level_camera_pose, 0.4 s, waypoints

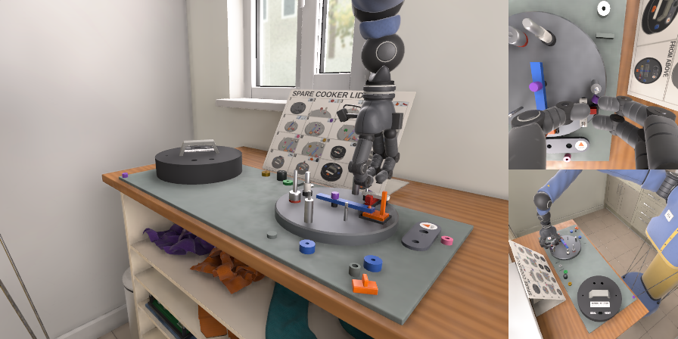R 250 214 642, 2 100 2, 72 -3 70, 6, tips 0 -16 158, 15 16 158, -15 9 156. Base. Camera 278, 0 27 96, 100 1 0
R563554410502600502572497570006t500500500i500500500m500500500 B500500500

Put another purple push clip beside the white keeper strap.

R562554411503600502572497569014t500497501i500503502m500509504
